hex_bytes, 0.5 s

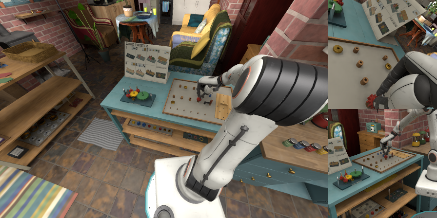R 270 567 582, -2 100 5, -54 -5 84, 0, tips 21 54 177, 23 78 179, 9 62 94, -14 58 84, -30 58 76. Base. Head -6 51. Camera 645, 0 78 62, 100 0 0

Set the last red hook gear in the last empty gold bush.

9128E040980080E6DEFFF8008008008008008008008077F27FD80F7F4800800800800800800800800
